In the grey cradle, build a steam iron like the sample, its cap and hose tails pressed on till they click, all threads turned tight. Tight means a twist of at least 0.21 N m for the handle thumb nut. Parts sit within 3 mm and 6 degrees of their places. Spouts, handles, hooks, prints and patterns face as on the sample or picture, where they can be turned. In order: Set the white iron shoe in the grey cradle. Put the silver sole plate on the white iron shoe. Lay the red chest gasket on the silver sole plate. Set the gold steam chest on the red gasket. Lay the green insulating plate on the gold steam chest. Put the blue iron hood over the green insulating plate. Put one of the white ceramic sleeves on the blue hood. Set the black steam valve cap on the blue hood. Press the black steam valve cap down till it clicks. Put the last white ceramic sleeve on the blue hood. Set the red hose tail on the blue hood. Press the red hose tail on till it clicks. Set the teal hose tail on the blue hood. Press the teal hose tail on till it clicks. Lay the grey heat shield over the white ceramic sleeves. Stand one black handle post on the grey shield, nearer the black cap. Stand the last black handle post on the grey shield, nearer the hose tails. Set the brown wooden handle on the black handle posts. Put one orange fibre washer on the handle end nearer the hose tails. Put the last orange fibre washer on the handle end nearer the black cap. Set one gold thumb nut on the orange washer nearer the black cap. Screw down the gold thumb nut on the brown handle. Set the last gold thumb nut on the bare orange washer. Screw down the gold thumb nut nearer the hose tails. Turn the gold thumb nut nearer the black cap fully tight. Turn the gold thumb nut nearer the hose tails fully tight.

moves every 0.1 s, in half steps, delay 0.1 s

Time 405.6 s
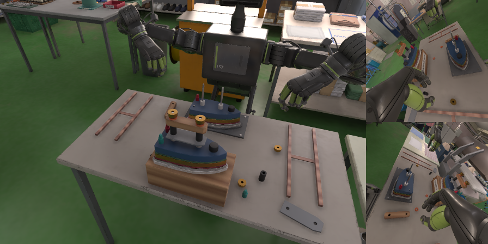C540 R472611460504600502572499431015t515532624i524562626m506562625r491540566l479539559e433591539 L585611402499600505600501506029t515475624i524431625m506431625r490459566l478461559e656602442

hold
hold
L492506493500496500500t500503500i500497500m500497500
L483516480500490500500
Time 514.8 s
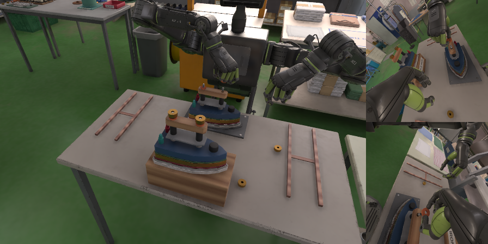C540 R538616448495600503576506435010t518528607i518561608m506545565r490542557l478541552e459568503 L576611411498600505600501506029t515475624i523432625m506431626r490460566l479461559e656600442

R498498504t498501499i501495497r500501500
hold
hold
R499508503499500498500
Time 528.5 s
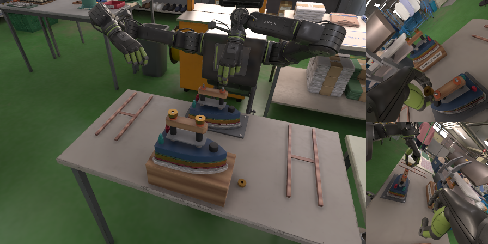C540 R455603458519598495576482438020t516522606i517571607m506544574r490541566l478539559e432595537 L537613449500600500536500593019t515472624i524439625m506438625r490457556l478458551e617572440

L501510502501498502500
L501522502
L501526502
L501520502501500502500
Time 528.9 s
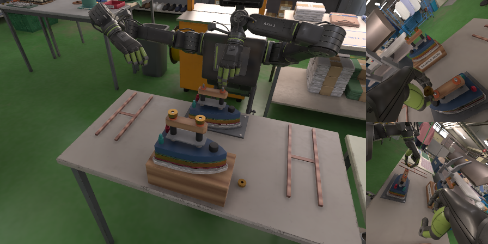C540 R455603458519598495576482438020t516522606i517571607m506544574r490541566l478539559e432595537 L537616449500600500535500594019t515472624i524439625m506438625r490457556l478458551e616573439

L502516503t501487496i498507497m501506497
L504512502
L503506501
L503502501i498508498m500506498
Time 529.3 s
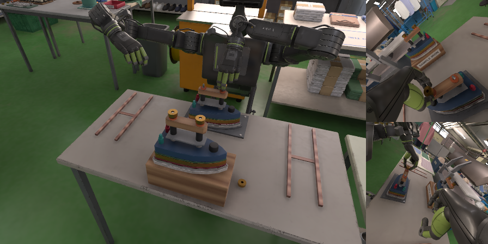C540 R455603458519598495576482438020t516522606i517571607m506544574r490541566l478539559e432595537 L537620450499600501535500594019t515473624i524439625m506437625r490457556l478458551e616575438

L503500501
hold
hold
hold
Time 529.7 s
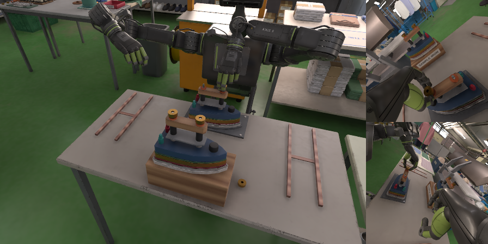C540 R455603458519598495576482438020t516522606i517571607m506544574r490541566l478539559e432595537 L537621449499600501535500594020t515473624i524438625m507437625r490457556l478458551e616575438

hold
L503500501
L503502501
L503502501499498498500
L503502501499506498500
L503500501501546497500t501485496i498509497m500507497
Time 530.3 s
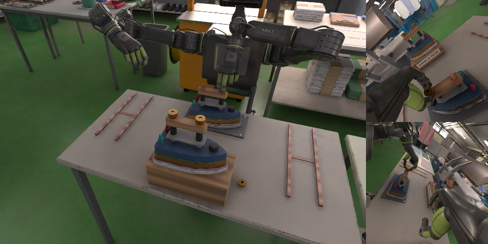C540 R455603458519598495576482438020t516522606i517571607m506544574r490541566l478539559e432595537 L537621449499600501535500594020t515473624i524438625m507437625r490457556l478458551e615575438

L504500502502586499500t501486496i498508497e568552481
L504500502503606501500t501484496i498509497
L504500502500610500500t501482495i498510497m500508497
L504500502500608500500t501480494i498512496m499509497
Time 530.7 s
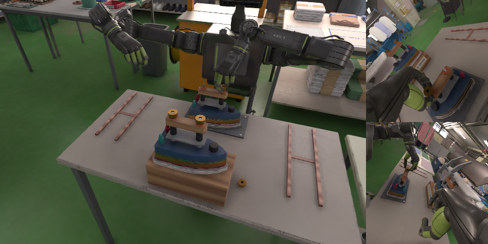C540 R455603457519598495576482438020t516522606i517571607m506544574r490541566l478539559e432595537 L537621449501600501577499564020t516473624i523438625m507438625r490457556l478458551e627585434

L504500502502606499500
L504500502502606499500
L503500501503606501500t500481494
L503500501503606501500
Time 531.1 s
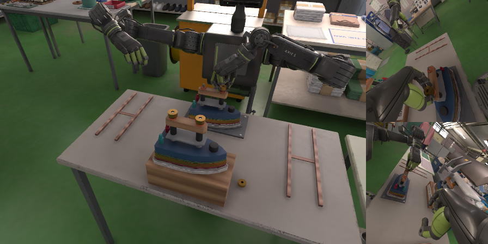C540 R455603458519598495576482438020t516522606i517571607m506544574r490541566l478539559e432595537 L537621450501600500599499490019t517472624i523438625m506438625r490457556l478458551e630599431

L503500501502608499500
L503500501500610500500e413516490
L503500501500612500500t498481494
L503500498501612497500e403494504
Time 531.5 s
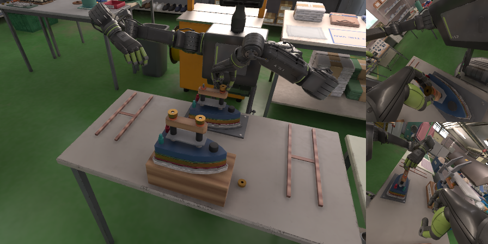C540 R455604458519598495576482438020t516522606i517571607m506544574r490541566l478539559e432595537 L537621450500600500562500422019t517472624i523438625m506438625r490457556l478458551e616607428

L503500498501610497500e414464511
L502500499499602498500e434440518
L502500499499592498500e448416526
L502500499499576498500e462400534
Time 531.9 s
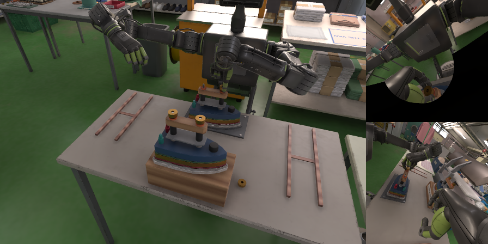C540 R455603458519598495576482438020t516522606i517571607m506544574r490541566l478539559e432595537 L537621450500600501488501401018t516472624i523438625m505438625r490457556l478458551e599600430

L502500499499542498500e482434524
hold
L502500499500502500500
hold
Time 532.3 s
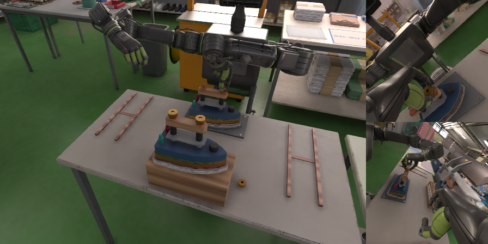C540 R455603458519598495576482438020t516522606i517571607m506544574r490541566l478539559e432595537 L537622450500600501454501411018t516472624i523438625m505438625r490457556l478458551e595587434

hold
L500498500t498488497i499508498m500506498
L501498502497492499500t500497499i500502499m500502499
L501498502497456499500t500502500i500499500m500499500e531488498
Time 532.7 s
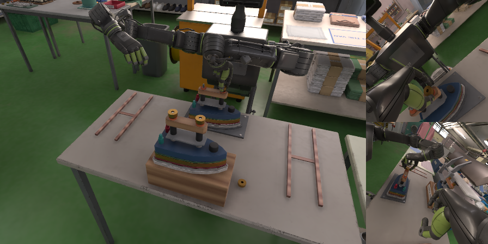C540 R455603458519598495576482438020t516522606i517571607m506544574r490541566l478539559e432595537 L537622450500600501454501411019t516472624i524438626m505437626r490457556l478458551e594588434

L501498502497416499500t500503500i499496500m500497500
L501496502498398501500t500505500i499493500m500493500r500501501l500500501e585486494
L503496501498396501500t500505500i499493499m500493499r500502504l501502503e592496495
L504496502500396500500t499502501i500496500m501496500r500501503l500501503
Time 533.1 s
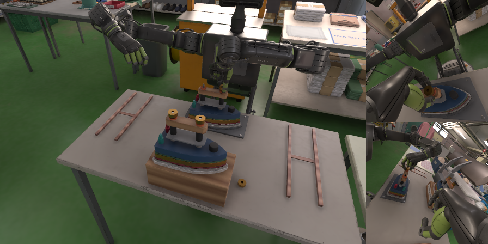C540 R455604457520598495576482438020t516522606i517571607m506544574r490541566l478539559e432595537 L537621449501600500512500401029t516476624i523432626m505432625r490457556l478458552e606585433

L502498503500394500500t499500500r500502506l501502505
L502498503498394501500r500501504l500501503
L502498503498396501500t500499500r500500504e583458535
L504498502498396501500r500500502l500500502
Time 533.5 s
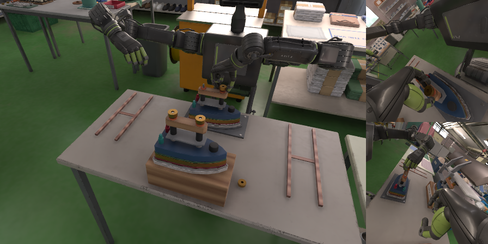C540 R455603458519598495576482438020t516522606i517571607m506544574r490541566l478539559e432595537 L537621449501600500578499438032t515477624i523429626m506430625r490459562l478461556e626583435

L503496501498396501500r500500502e553426559
L501496502499400503500r500500502
L502498503501404502500r500500502l501500501e506402582
L502500503501406502500l501500501
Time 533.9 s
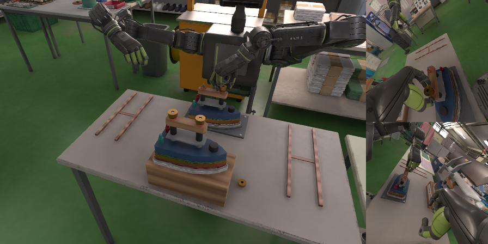C540 R455603458519598495576482438020t516522606i517571607m506544574r490541566l478539559e432595537 L537621449501600500600499508032t515477624i523429626m506430625r490459565l478461558e637568447

L501498502500404500500
L503498501500404500500l500500501
L503498498497402499500e430438571
L503498498497398499500e426472525
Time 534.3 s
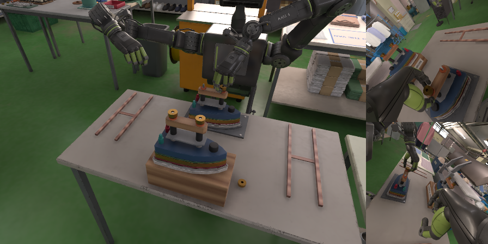C540 R455603458519598495576482438020t516522606i517571607m506544574r490541566l478539559e432595537 L537621450501600501571499571032t515477624i523429626m506430625r490459566l479461559e629547468

L501498497498396501500e421496491
L501498497498396501500e414512472
L502498499500396500500e410526457
L502500499500396500500e410532457
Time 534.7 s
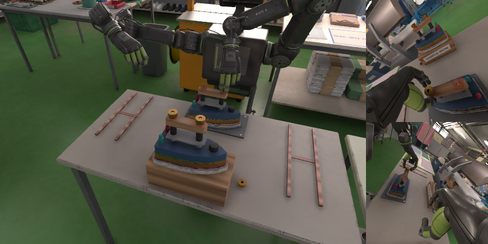C540 R455603458519598495576482438020t516522606i517571607m506544574r490541566l478539559e432595537 L537621449500600499502501600032t515477624i523429626m506430625r490459566l479461560e613544469

L501500502500396500500
L502500503502396499500
L502498503500396500500e429524493
L501498502500420500500e453534472
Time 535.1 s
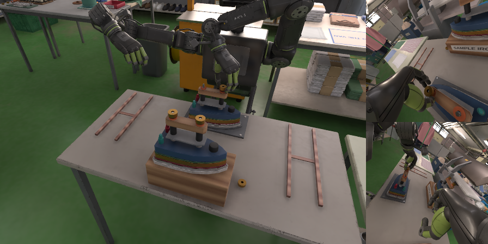C540 R455603458519598495576482438020t516522606i517571607m506544574r490541566l478539559e432595537 L537621449500600500431500573032t515477624i523429626m506430625r490459566l479461560e594549465

L502500499500462500500
L504500500
hold
hold
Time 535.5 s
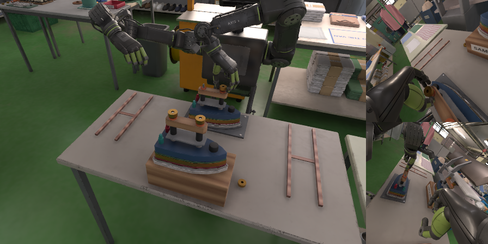C540 R455603457519598495576482438020t516522606i517571607m506544574r490541566l478539559e432595537 L537622449500600500414500552032t515477624i523429626m506430625r490459566l479461560e588553462

hold
Lt500495500i500506500m500505500
hold
Lt500495500i500506500m500506500
Lt500501500i500506500m500506500
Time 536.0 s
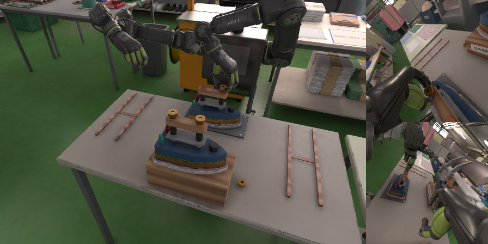C540 R455603458519598495576482438020t516522606i517571607m506544574r490541566l478539559e432595537 L537622449500600500415500552025t515474624i523434626m506433626r490459566l479461560e588553462

L503498501500502500500t500501500i500506500m500506500
L503498501500508500500t500496499i500502499m500502499
L501498502501544502500t501487497i499503498m500504497r500500498l500500498e520482514
L501500502501582502500t502480494i499506497m499506496r500500497
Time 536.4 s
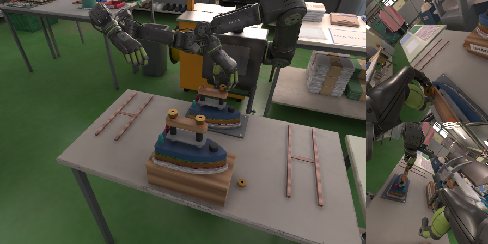C540 R455603457519598495576482438020t516522606i517571607m506544574r490541566l478539559e432595537 L537622449501600500416500554022t515475625i524438626m506437626r490459566l479461560e589553462

L504498502500600500500t501480494i499508497m499508496l501500497
L504498500500602500500t500482495m500509497r500500497
L504498500501604502500r500500497l501499498
L503498501501604502500l501500498
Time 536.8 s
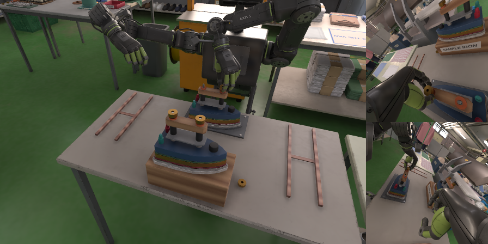C540 R455603458520598495576482438020t516522606i517571607m506544574r490541566l478539559e432595537 L537622449500600500469500595019t517471624i524438625m506437625r490459563l479461557e602551459

L503498501500602500500t499482495r500500497l500500498
L503498501500602500500
L503498501502604499500m499509496r500500497l500500498e590566456
L503498501503604501500
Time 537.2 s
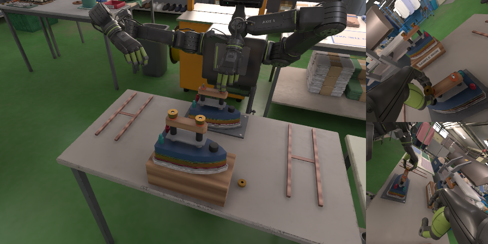C540 R455603458519598495576482438020t516522606i517571607m506544574r490541566l478539559e432595537 L537621450500600500543499590019t517471624i524438625m507436625r490459560l479460554e621560449

L504498502501602502500t498483494r500499498l500499498
L503498501501600502500e540598453
L500498500502598499500e509616444
L502498499502598499500r499499499l500499499
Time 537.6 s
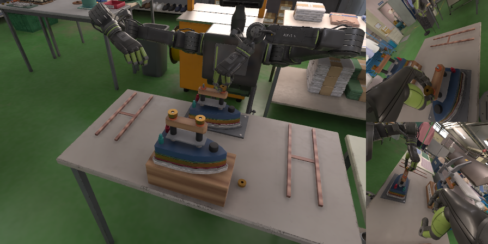C540 R455603458519598495576482438020t516522606i517571607m506544574r490541566l478539559e432595537 L537621450501600500594499535018t516471624i524438625m506436625r491459557l479459552e635578440

L502498499503602501500
L502498499503604501500
L502498499502604499500
L502498499502604499500
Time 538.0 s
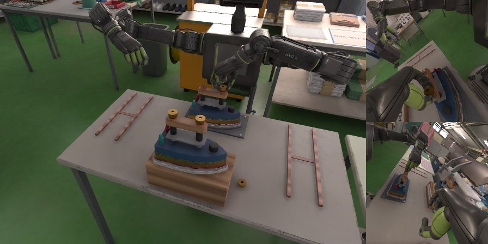C540 R455603458519598495576482438020t516522606i517571607m506544574r490541566l478539559e432595537 L537621449501600500593500462019t516471624i524438625m506437625r490458556l478459551e630596432

L502498499502604499500
L500498500502604499500e406506494
L500498500502606499500
L500498500502604499500e403494508
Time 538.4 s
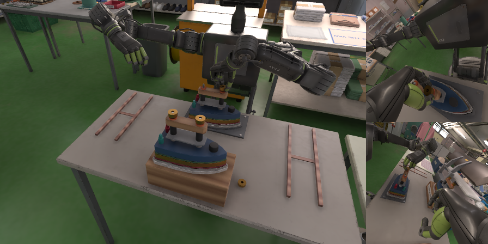C540 R455603458519598495576482438020t516522606i517571607m506544574r490541566l478539559e432595537 L537622449500600500540500409019t516471624i524438625m506437625r490458556l478458551e612602428

L500498500501598497500e417472516
L501498502499590498500e443426526
L501498502499572498500e466404534
L501496502499538498500
